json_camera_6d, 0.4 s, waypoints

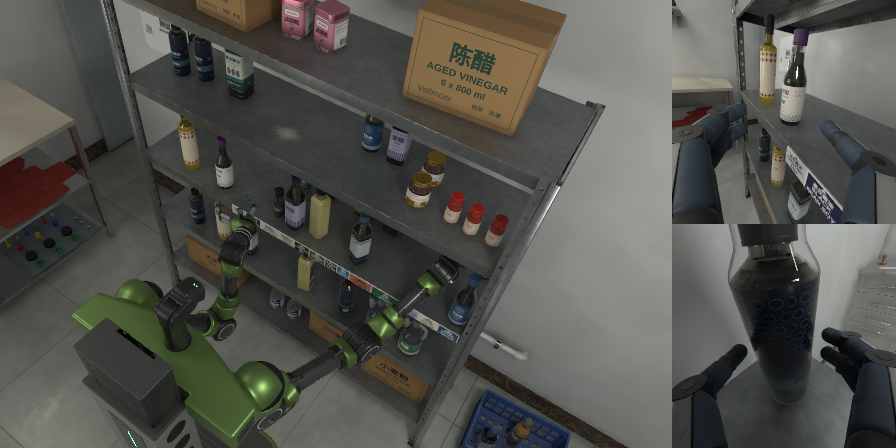R 534 121 1836, 92 9 37, 19 74 -65, 82, tips 0 -50 146, 12 49 146, -12 48 146. L -369 -77 1898, -42 -70 58, 90 -27 33, 81, tips 0 50 146, 12 -49 146, -12 -48 147. Base. Camera 2442, 8 -67 -74
{"right": {"position": [0.534, 0.121, 1.836], "rotation": [0.332, -0.668, -0.667, 0.192, 0.740, -0.645], "gripper": 0.082, "thumb": [0.000, -0.050, 0.146], "index": [0.012, 0.049, 0.146], "middle": [-0.012, 0.048, 0.146]}, "left": {"position": [-0.369, -0.077, 1.898], "rotation": [0.076, -0.667, -0.742, 0.904, -0.268, 0.333], "gripper": 0.081, "thumb": [0.000, 0.050, 0.146], "index": [0.012, -0.049, 0.146], "middle": [-0.012, -0.048, 0.147]}, "base": [0.000, 0.000, 0.000]}

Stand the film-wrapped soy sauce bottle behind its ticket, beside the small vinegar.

{"right": {"position": [0.534, 0.121, 1.836], "rotation": [0.331, -0.668, -0.667, 0.193, 0.740, -0.645], "gripper": 0.071, "thumb": [0.000, -0.045, 0.146], "index": [0.012, 0.043, 0.146], "middle": [-0.012, 0.043, 0.146]}, "left": {"position": [-0.369, -0.077, 1.898], "rotation": [0.075, -0.667, -0.741, 0.904, -0.268, 0.333], "gripper": 0.081, "thumb": [0.000, 0.050, 0.145], "index": [0.012, -0.049, 0.146], "middle": [-0.012, -0.049, 0.146]}, "base": [0.000, 0.000, 0.000]}
